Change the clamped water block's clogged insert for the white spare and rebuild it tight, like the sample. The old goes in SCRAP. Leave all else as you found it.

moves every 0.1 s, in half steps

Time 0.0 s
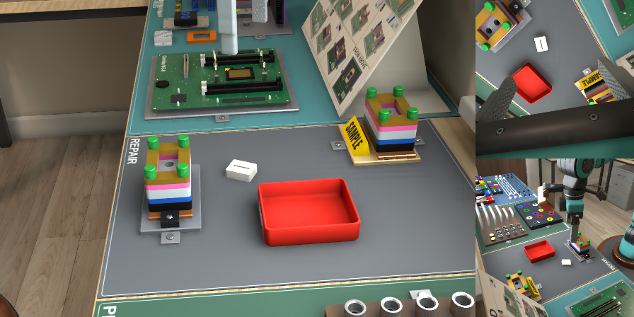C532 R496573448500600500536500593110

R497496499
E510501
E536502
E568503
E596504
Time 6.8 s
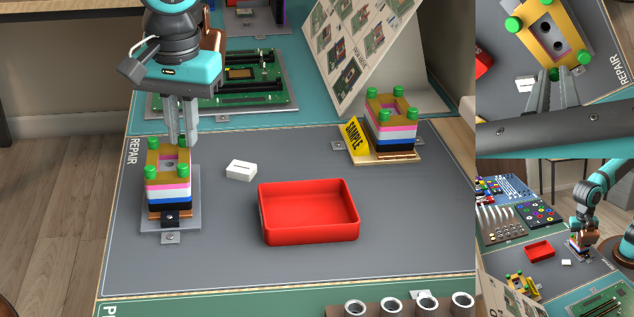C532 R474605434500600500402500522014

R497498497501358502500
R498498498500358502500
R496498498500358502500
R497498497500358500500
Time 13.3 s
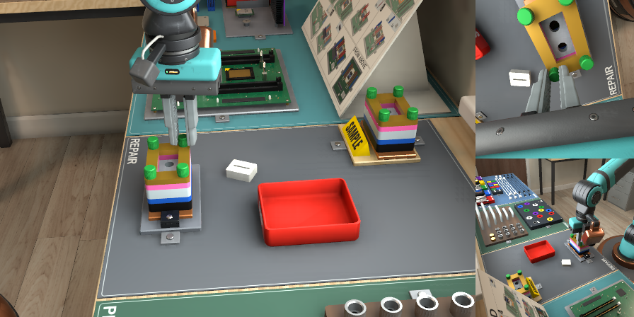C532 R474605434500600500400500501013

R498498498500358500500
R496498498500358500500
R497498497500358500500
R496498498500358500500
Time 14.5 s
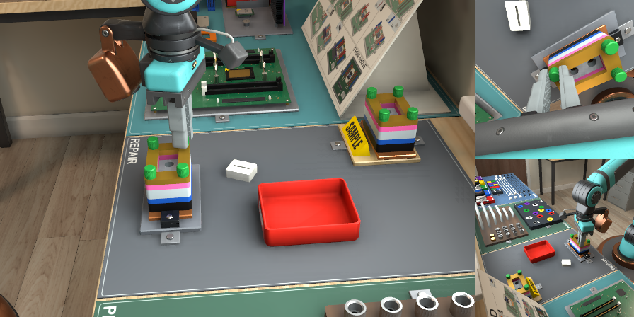C532 R474605434500600500477500403015

R498498499500592500509
R498498499500628500500
R497498499500638500500
R499498498500642500500
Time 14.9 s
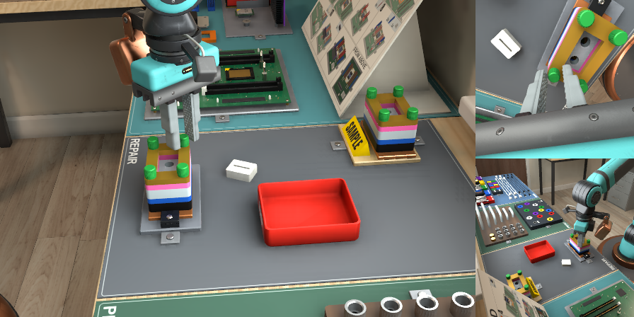C532 R474605434499600500420500440022

R499498499500642500500
R498498499500642500500
R498496499500642500500
R498496500500644498500
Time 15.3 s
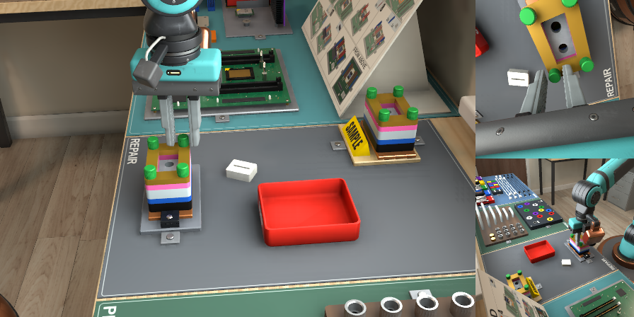C532 R474606434499600500400499508022

R498496498500644498500
R498498499499642498500
R497498499500642500500
R497498500500642500500
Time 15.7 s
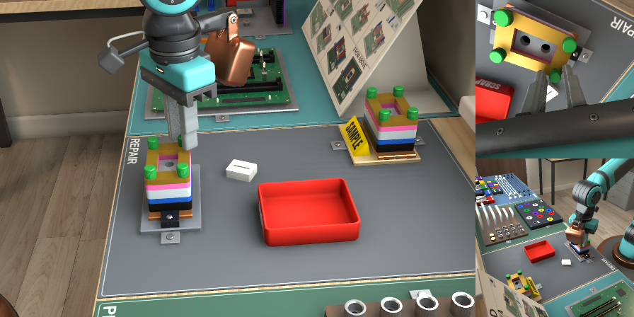C532 R474606434500600500446500584022

R497498500500642500500
R498498499500642500500
R498496499500642500500
R498496498500644500500
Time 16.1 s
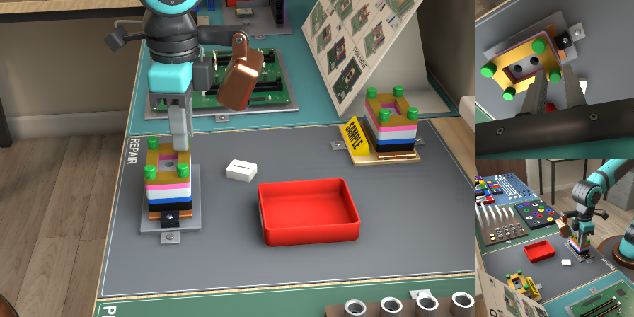C532 R474606434500600500515500599022

R498496498500644500500
R497498499498642501500
R497498499498642501500
R497498500500642500500
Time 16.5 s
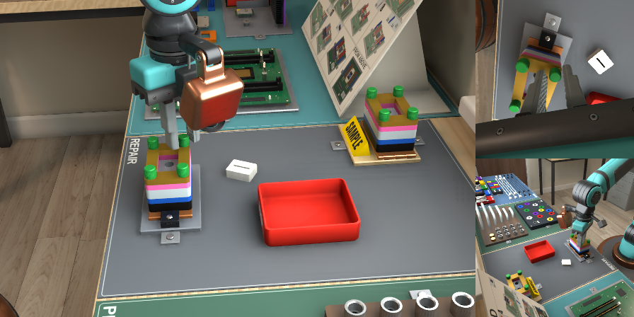C532 R474605434500600500588500548022

R497498501500642500500
R498498499500642500500
R498498500500642500500
R498498498500642500500
